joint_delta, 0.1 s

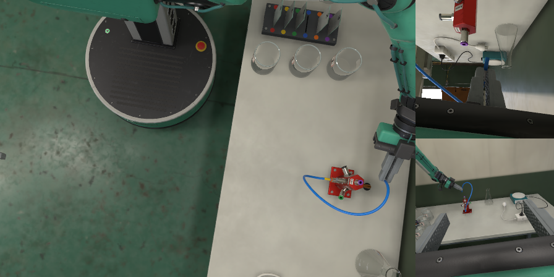R joints 59 29 -26 107 -73 61 -28, 566 -44 455, 8 99 -7, 99 -7 9, 110. L joints -15 138 -64 101 76 48 38, 408 741 209, 79 -1 -61, 11 99 11, 4. Torso joints 645. Camera 490 330 1169, -10 -1 -99, -17 99 0

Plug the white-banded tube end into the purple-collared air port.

L504488502500519496543496
